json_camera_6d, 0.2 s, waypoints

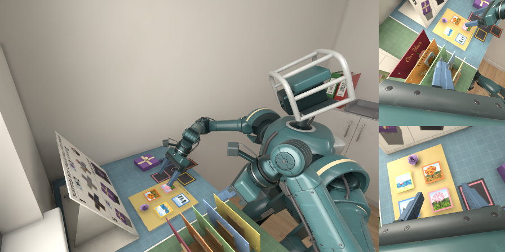R -103 219 851, -53 85 5, -53 -38 76, 83. L 89 180 515, -52 58 63, 56 -33 76, 0. Base. Camera 624, 3 -91 -42
{"right": {"position": [-0.103, 0.219, 0.851], "rotation": [-0.662, -0.376, -0.648, -0.530, -0.377, 0.760], "gripper": 0.083}, "left": {"position": [0.089, 0.180, 0.515], "rotation": [-0.646, -0.748, 0.153, 0.562, -0.330, 0.759], "gripper": 0.000}, "base": [0.000, 0.000, 0.000]}

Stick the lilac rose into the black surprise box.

{"right": {"position": [-0.125, 0.237, 0.808], "rotation": [-0.661, -0.411, -0.628, -0.500, -0.383, 0.777], "gripper": 0.083}, "left": {"position": [0.089, 0.180, 0.515], "rotation": [-0.644, -0.750, 0.151, 0.563, -0.331, 0.757], "gripper": 0.000}, "base": [0.000, 0.000, 0.000]}
